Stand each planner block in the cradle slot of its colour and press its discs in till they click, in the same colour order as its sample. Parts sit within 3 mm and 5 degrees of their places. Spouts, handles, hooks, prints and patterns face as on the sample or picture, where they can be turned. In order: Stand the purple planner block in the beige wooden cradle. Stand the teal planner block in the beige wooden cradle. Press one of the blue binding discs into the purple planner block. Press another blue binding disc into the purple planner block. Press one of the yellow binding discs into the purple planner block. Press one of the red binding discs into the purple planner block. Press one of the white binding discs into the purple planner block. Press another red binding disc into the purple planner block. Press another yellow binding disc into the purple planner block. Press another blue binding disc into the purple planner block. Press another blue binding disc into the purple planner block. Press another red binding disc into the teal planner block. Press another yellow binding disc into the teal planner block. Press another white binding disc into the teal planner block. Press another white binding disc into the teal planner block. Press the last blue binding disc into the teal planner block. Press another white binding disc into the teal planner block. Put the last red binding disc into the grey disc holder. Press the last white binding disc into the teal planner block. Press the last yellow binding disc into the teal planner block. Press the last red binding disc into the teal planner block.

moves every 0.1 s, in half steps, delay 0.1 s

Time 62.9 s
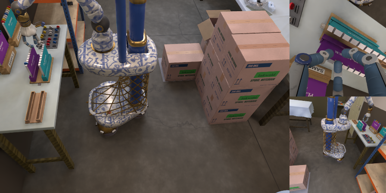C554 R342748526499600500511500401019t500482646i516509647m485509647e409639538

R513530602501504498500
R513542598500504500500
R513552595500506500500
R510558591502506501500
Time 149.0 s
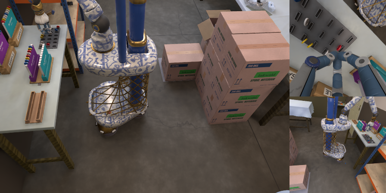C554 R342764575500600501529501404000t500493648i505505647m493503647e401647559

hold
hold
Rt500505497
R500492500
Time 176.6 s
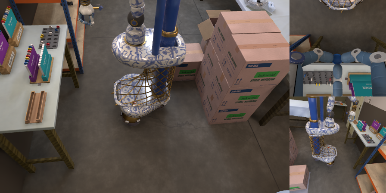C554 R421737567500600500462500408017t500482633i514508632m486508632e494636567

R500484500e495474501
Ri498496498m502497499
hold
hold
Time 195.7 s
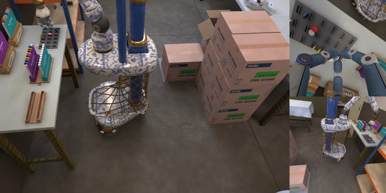C554 R344758584500600500514500401016t500484646i514508647m486508646e404644557

R492518546
R496508523
hold
hold
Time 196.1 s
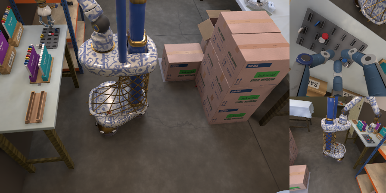C554 R342761593500600500514500401016t500484646i514508647m486508646e400649562

hold
R499506509500504500500t500498500i502501500m498501500
R500514521500510500500
R499526538500520500500
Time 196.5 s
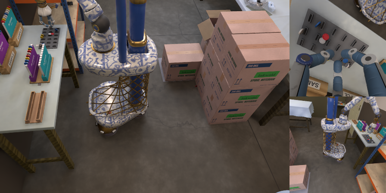C554 R343762594500600500512500401018t500483646i514508646m485509646e400649563

R500534553500526500500
R500542560500530500500
R501544563500532500500
R500540556500528500500
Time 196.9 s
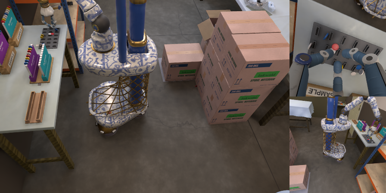C554 R342769605500600500493500400020t500482646i516509647m484509646e395654568

R499534541500522500500
R499532525
R500530512502504501500
R500518504
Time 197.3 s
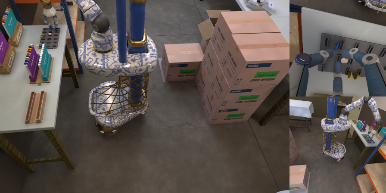C554 R342777613500600500481500402020t500482646i516509647m484509646e391661574

R500506500
R500500500500500500500
hold
hold
R503512499500502500500
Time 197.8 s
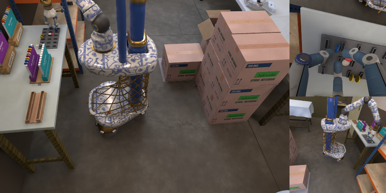C554 R342779613500600500480500402020t500482646i516509647m484509646e391662575

R504526500500504500500
R504534500
R500532500
R500518500
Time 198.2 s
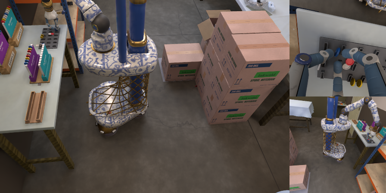C554 R343783613500600500478500402020t500482646i516509647m484509646e389665576

R500506500
hold
Rt500502500i498499500m502499500
Rt500505500i496498500m504498500
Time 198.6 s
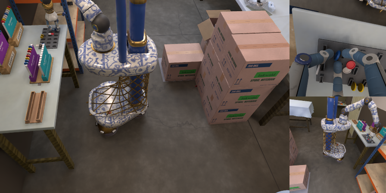C554 R343785613500600500478500402020t500482646i516509647m484509646e389666576

R500500500
Rt500505500i496497500m504497500
Rt500505500i496497500m504497500
Ri496497500m504497500
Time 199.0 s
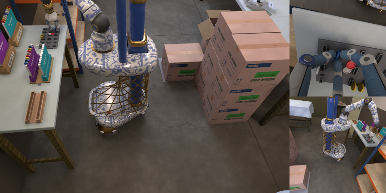C554 R343786613500600500478500402010t500488646i511507647m488507647e389666576

Rt500501500i499499500m501500500
Rt500512493i484491490m515491490
Rt500523484i471483476m529483476
Rt500531477i466479465m535479465
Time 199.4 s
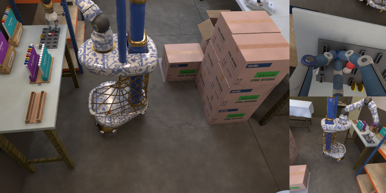C554 R343786613500600500478500402002t500490646i506505645m494505645e389666576

R500496500i470480468m530480469
R500480500i468480467m531480468e502490489
R500460496
R498438480500498500500
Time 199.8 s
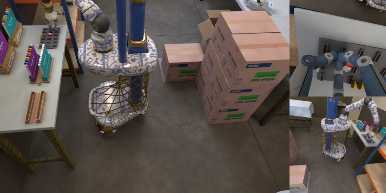C554 R343783613500600500478500402000t500491645i505505644m495505644e389665576

R493426459500496500500
R491434428500492500500
R487452405500488500500
R486464393498486499500
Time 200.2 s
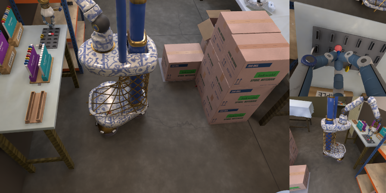C554 R342770602500600500483500402000t500491645i505505644m495505644e393656568

R485466390499486497500
R485466390501488498500
R485464390500488500500
R486466393498486499500
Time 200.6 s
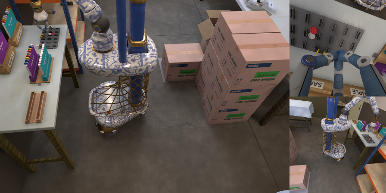C554 R338762579500600501492501400000t500491645i505505644m495505644e397649556

R484466392498486499500
R484466392498488499500
R485464390500488500500
R486466393500488500500
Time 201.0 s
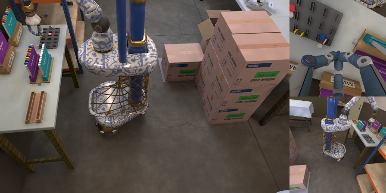C554 R335755556500600500501500400000t500491645i505505644m495505644e400645547

R485466394498488499500
R485468401498488499500e504498461
R487476414500488500500
R492496442
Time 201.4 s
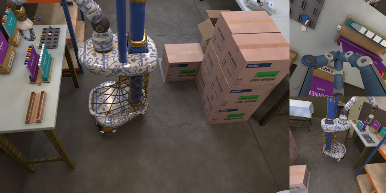C554 R332748535500600501510501401000t500491645i505505644m495505644e402644538

R496514470
R497516489497498501500
hold
hold
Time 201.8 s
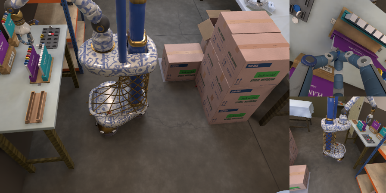C554 R331750528500600500513500401000t500491645i505505644m495505644e400645535

hold
R501504503
R502510504
R503516502
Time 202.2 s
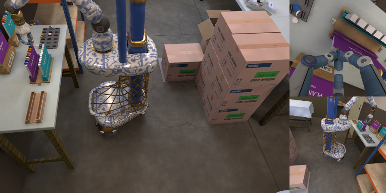C554 R331751529500600500513500401000t500491645i505505644m495505644e400645535

R503518499
R500518500
R500518500
R500522500
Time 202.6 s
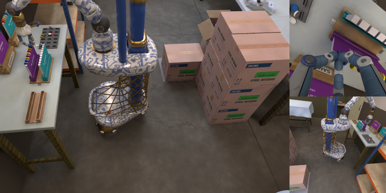C554 R331753529500600500513500401000t500492645i505505644m495505644e399645535

R500526500
R500526500
Rt500527480
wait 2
R501514498
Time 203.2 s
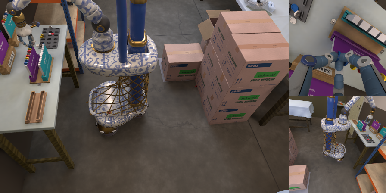C554 R331754529499600500513500401000t500492644i505506644m495506644e399646535

R501506498t500521486i475483477m525483478
R500504500t500508496i490494494m510494494
Rt500500499i500501500m500501500
Rt500499500i500501500m499501500
